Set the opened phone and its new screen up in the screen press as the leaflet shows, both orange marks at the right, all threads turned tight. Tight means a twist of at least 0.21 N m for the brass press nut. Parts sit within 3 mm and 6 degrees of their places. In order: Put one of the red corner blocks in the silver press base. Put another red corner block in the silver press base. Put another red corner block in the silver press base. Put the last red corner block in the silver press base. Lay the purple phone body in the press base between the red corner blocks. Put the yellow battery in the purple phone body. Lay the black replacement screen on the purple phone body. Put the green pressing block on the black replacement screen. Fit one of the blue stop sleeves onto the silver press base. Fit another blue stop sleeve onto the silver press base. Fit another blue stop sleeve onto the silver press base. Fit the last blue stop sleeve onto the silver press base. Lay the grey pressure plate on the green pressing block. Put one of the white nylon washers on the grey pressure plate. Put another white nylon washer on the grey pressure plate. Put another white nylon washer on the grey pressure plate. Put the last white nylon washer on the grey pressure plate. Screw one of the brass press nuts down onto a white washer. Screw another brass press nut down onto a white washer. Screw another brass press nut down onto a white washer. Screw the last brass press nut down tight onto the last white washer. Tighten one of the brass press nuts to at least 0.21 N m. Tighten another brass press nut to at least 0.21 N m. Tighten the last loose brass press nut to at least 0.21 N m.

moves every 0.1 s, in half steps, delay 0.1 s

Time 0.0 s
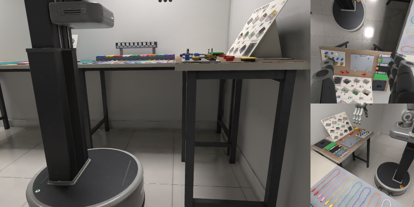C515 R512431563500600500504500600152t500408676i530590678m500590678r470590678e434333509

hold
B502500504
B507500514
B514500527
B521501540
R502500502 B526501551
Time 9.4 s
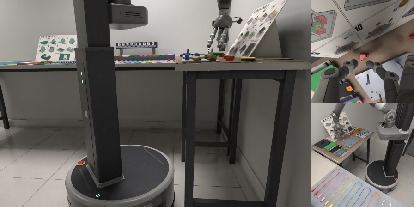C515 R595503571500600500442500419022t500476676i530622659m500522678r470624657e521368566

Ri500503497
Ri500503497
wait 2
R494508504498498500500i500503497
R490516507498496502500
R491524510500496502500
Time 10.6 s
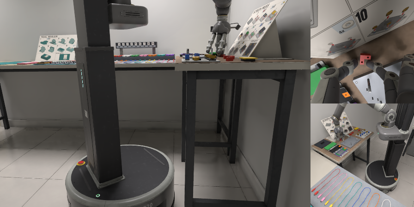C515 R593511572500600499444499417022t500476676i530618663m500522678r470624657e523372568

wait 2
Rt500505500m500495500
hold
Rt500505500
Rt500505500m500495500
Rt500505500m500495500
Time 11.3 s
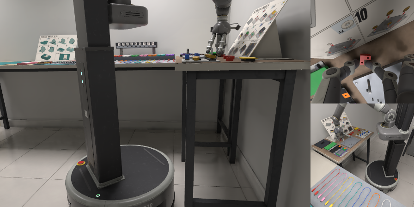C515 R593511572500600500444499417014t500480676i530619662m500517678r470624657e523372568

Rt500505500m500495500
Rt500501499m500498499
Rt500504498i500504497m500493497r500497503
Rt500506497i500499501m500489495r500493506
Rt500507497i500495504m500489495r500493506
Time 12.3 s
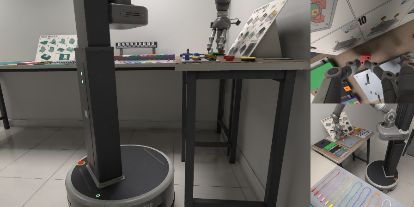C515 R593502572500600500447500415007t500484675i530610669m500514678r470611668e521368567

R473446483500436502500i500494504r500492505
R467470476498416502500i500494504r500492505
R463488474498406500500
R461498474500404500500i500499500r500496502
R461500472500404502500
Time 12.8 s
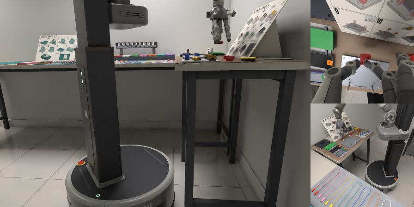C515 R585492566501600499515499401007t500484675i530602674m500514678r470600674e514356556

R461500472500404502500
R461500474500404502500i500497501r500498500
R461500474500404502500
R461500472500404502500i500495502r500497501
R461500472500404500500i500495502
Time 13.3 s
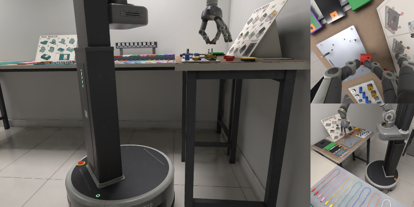C515 R574492559500600500589499454007t500484675i530600674m500514678r470596675e511349543

R461498472500404500500
R461500474500404502500
R463500474500404502500
R461500472500402502500
R461500472500402500500e484488455
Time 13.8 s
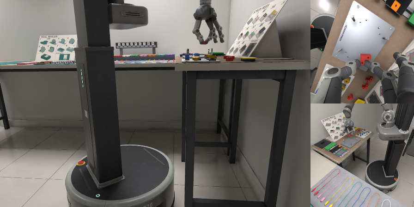C515 R563492551500600500590500544007t500484675i530596676m500514678r470595676e507345531

R461502474500404500500
R461502474500406502500
R465516476500416502500
R473538481500432500500
R485550487500454500500
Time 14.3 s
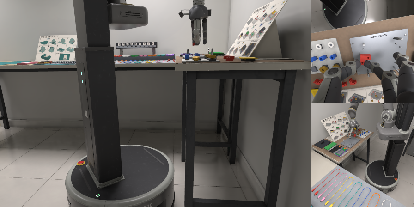C515 R553495544500600501523499597007t500484675i530596676m500514678r470595676e503343521

R494548496
R498534500500496500500
hold
hold
hold
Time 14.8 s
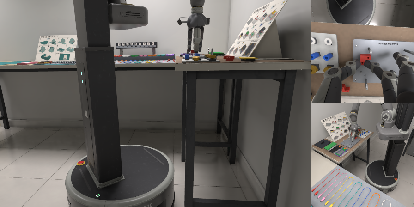C515 R552504543500600501509499600007t500484675i530596676m500514678r470595676e511347520

R500500500
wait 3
R500502500
R502504498500504500500
R502506498
R502510498500502502500
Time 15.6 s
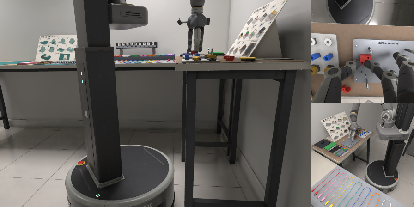C515 R552504543500600501511499599007t500484675i530596676m500514678r470595676e511347520

R500510500
R500510500
R500510500
R500510500
R500508500
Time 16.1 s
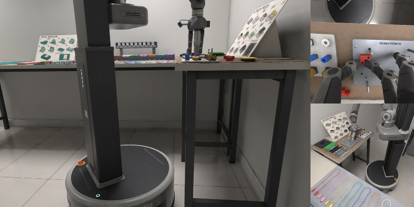C515 R552507543499600501511499599007t500484675i530596676m500514678r470595676e514349521

hold
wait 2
Rt500503499m500494498
R500498500t500501500m500499500
R500496500t500498500m500502500
R500494500t500497500m500503500
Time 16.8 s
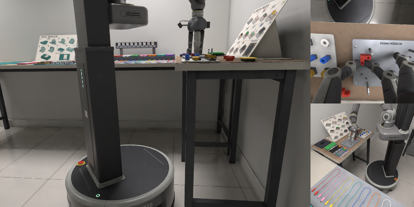C515 R552508543499600501511499599008t500483676i530596676m500515678r470595676e515350521

R500480498t500496500m500503500
R500464494500506500500t500492500i500508496m500508500r500508496
R509456474502530498500t500487500i500516491m500513500r500519490
R521458451502556498500i500517490r500520488
R530474432502576500500i500516489r500516489
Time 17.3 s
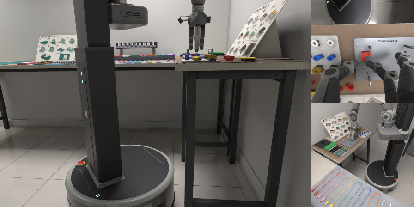C515 R553501540500600501521499598025t500475676i530603672m500523678r470603672e508345519

R532490424502588500500i500512491r500511491
R534500420500592500500t500498500i500509493r500509493
R534500420500594500500i500506496r500506495
R532500420500592498500i500504497
R532500420498592498500i500502498
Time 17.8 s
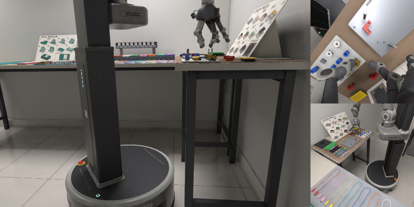C515 R562497519502600502587498550039t500468676i530622659m500530678r470624658e507345515

R534500420498592498500i500501499r500503497
R534500420498592498500
R534500420498592498500
R534500422498590498500
R532506428498584498500
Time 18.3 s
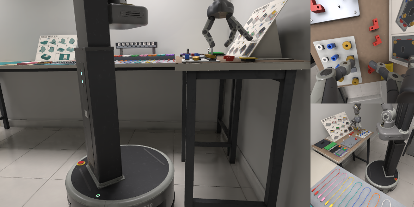C515 R572497497503600499592496462040t500467676i530625657m500530678r470622660e513348514

R528512433498576498500e534526496
R518522457498550500500e530524494
R507528480498522500500
R502520494498506498500
hold
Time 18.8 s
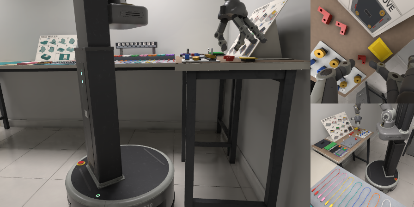C515 R578502482502600496557496418040t500467676i530625657m500530678r470622659e522355513

hold
hold
hold
hold
hold
R498516502500504500500
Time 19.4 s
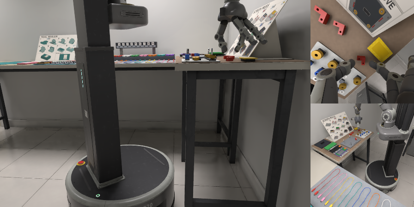C515 R578502482503600496556495418040t500467676i530625657m500530678r470622659e522355513

R496532502500508500500
R498536500
R500532500500502500500
R498520500
hold
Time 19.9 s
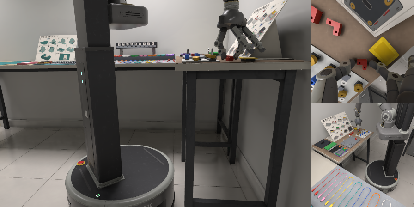C515 R577510482502600496553495415040t500467676i530625657m500530678r470622659e526359512

hold
hold
Rt500504500m500495500r500503497
hold
Rt500504500m500495500
Rt500504500m500495500r500503497
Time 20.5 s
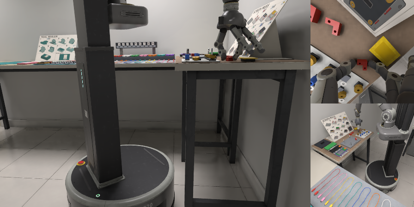C515 R577511482503600496553495415034t500470676i530625657m500527678r470622660e526360512

Rt500504500m500495500
Rt500504500m500495500
Rt500501500m500497499
Rt500503499i500496503m500493497r500502498
Rt500506498i500493506m500489496r500497502
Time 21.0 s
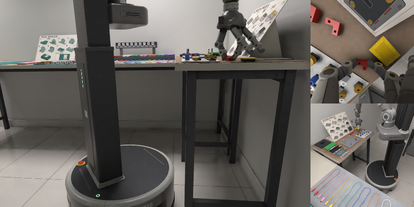C515 R577510482503600496553495415027t500473676i530624657m500523679r470621661e526360512

Rt500507498i500492506m500489496r500494505
R500496500t500508497i500492506m500489496r500493505
R500480500i500492506r500495503
R500460502t500508498i500492505r500496503
R499438510500498500500i500492505r500493504
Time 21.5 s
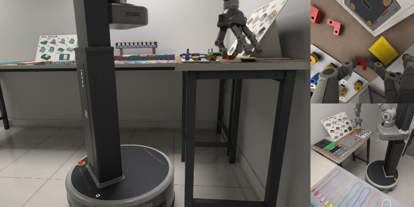C515 R577508482503600496553495415025t500474675i530613666m500522678r470610668e525359513

R499424524500494500500i500492505r500493504
R497436554500484500500i500492505r500496502
R493458588500476502500i500492505r500495502
R492480610500472502500i500491504r500495503
R492494618500470502500i500494503r500494503
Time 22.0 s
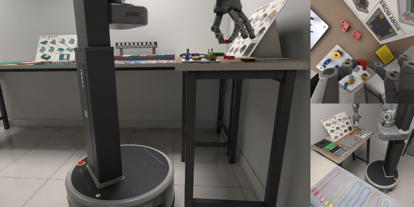C515 R576492497504600496564495424025t500473676i530600674m500522678r470602673e514349520

R492500618500468500500
R491500620500468500500
R491500620500470500500i500498501r500497501
R489502620500468502500
R491500620502468502500
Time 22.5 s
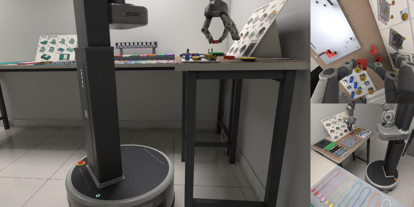C515 R574492530505600496584494446025t500473676i530595676m500522678r470596676e508346533

R492500618502470500500
R490500618500468500500
R491500620500468500500
R494502618502470500500
R492508610502472500500
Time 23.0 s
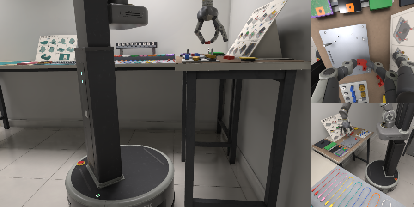C515 R571492564505600498597495474025t500473676i530594677m500522678r470595676e507347544

R491526590502476500500
R494542566502482500500
R498548534502490500500
R500544508
R500526498500500498500
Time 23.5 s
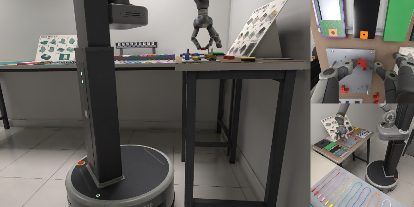C515 R570501582505600499600495491025t500474676i530594677m500522678r470595676e511354554

hold
hold
hold
hold
hold
hold
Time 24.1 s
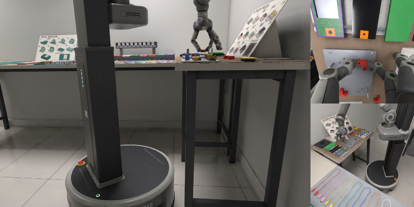C515 R570503582505600499599494491025t500474676i530594677m500522678r470595676e513355556

hold
R500502500502502502500
R500502500502502504500
R502504500
R502504500502500502500
R500506500
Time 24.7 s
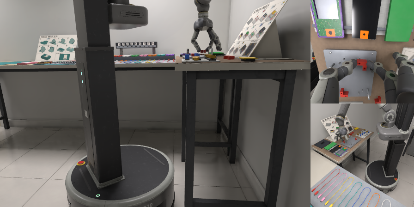C515 R570504582504600500599496490025t500474676i530594677m500522678r470595676e514356555

R500510498
R500512500
R500510500
R500510500
R500508500
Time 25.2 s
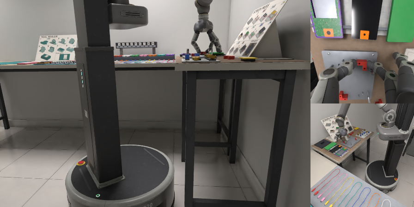C515 R570506582503600500599497490025t500474676i530594677m500522678r470595676e516357555

hold
hold
hold
R500498500t500504499m500495499
Rt500501500m500499500
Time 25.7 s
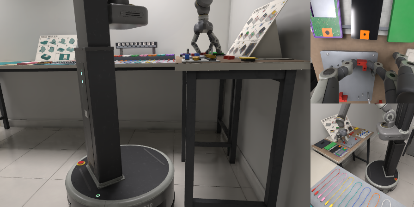C515 R570508582503600500599497490025t500474676i530594677m500522678r470595676e516358555

R500496500t500498500m500501500
R500494500t500497500m500502500
R500486500t500496500m500503500
R500476500t500495500i500509496m500506500r500508496
R500472500t500497500i500517491r500517491
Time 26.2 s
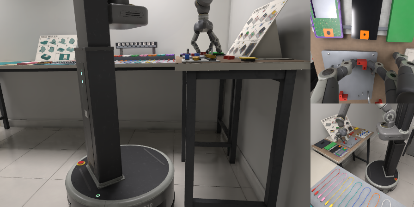C515 R570506582503600500599497490031t500471676i530594677m500525678r470595676e515357555

R500474500i500523486r500517490
R500484500i500519487m500502500r500516489
Rr500514489
Ri500507494r500511492
Ri500504496r500507495
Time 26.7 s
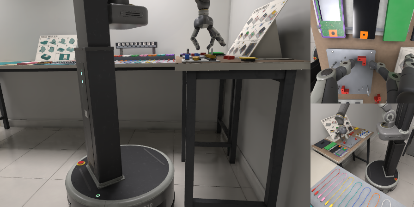C515 R570500582503600500599497490039t500468676i530620661m500530678r470617663e513354553

R500496498t500504500i500503497m500495500r500503497
R500480496500498500500t500505500m500494500
R503466486500490500500t500505500
R509466450500464500500t500505500m500495500
R517474415498438502500t500502499m500497499
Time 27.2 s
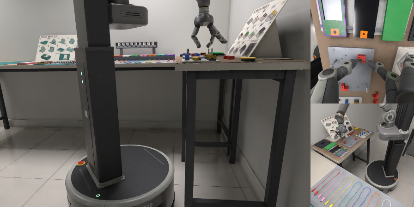C515 R570497581503600501600497494030t500472676i530621660m500525678r470620661e511352551

R522488397498426502500t500505499i500502498m500493498r500503497
R524496395500424502500t500501500i500504497m500498500r500505495
R522500395500422502500t500503500i500502498m500495499r500504496
R522500395498422502500t500499501i500504496m500501501r500506495e516502421
R520500395498422502500t500501501m500502501
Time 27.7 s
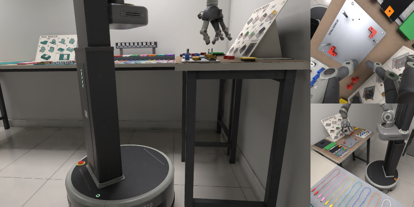C515 R576493554502600502581498558021t500476675i530622659m500520677r470618662e514349531

R522500393498420502500r500505496
R522502393498420500500t500501500r500503497
R522502395498420500500
R522504397498422500500
R519518407498430500500
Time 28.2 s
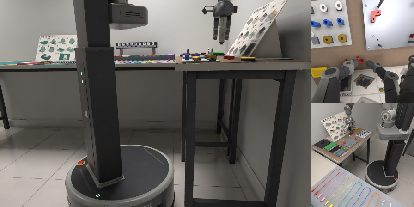C515 R582493524500600501517499598022t500476676i530625657m500521678r470624658e516351510

R516534423498442500500
R508544454498466500500
R505542486
R500524500
R500506502
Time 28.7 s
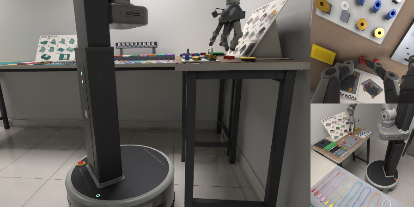C515 R585502507499600500474500597022t500477676i530625657m500521678r470625657e521358498

R498500500500500500500
hold
hold
hold
hold
R502516500
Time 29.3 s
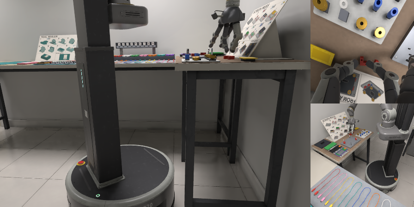C515 R585503508500600500474500597022t500477676i530625657m500521678r470625657e522359498

R502530500500502498500
R502536502
R500532502
R500520500
hold
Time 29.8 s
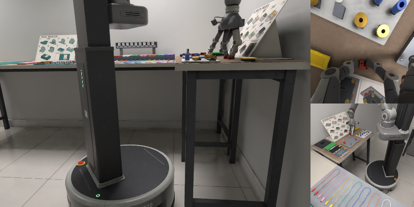C515 R585510508500600500475500597022t500477676i530625657m500521678r470625657e526363498

hold
hold
Rt500505500m500494500
hold
Rt500505500m500494500
Rt500505500m500494500
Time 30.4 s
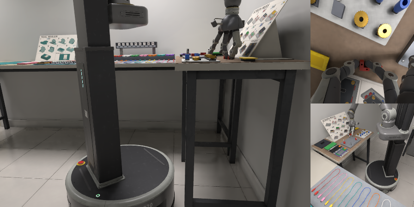C515 R586511508500600500475500597015t500480676i530625657m500518678r470625657e526363498

Rt500505500m500494500
Rt500501500m500497499
Rt500503498i500497503m500493497r500497502
Rt500506497i500493506m500489495r500493506
R500490500t500508496i500493506m500488494r500493506
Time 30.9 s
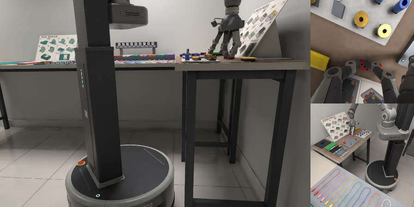C515 R586511508500600500475500597009t500482676i530624657m500514679r470624657e526363498

R500468500t500508497i500492506m500488495r500492506
R498444506500506500500i500492506r500492506
R493422514500516500500i500492506r500492506
R488426531500538500500i500492505r500492505
R479448553500570502500i500492505r500492505
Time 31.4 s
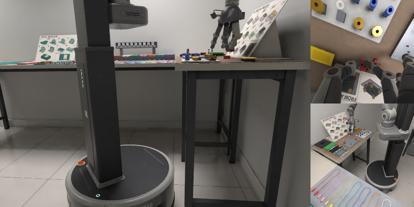C515 R585499509501600500481500598007t500483675i530612667m500513678r470612667e519356500

R474476567500588502500i500492505r500492505
R474492571500590500500i500492505r500492505
R472498569502590500500i500492504r500492504
R474498567502588502500
R474500567500588502500
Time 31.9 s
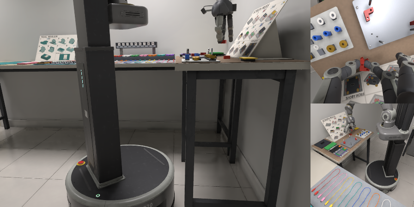C515 R578492526501600500556500583007t500483675i530600674m500513678r470600674e513349516

R474502567500588500500i500497501r500497501
R472500567500588500500
R472498565500588500500
R472500567502588500500
R474500567502588500500
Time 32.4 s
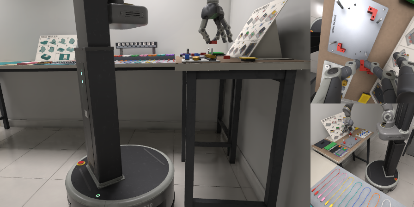C515 R571492545500600499599500512007t500483675i530595676m500513678r470595676e510346532

R474500567500588500500
R474500567500588500500
R472500569500590500500
R472500569500592500500e477502547
R472502569500592500500
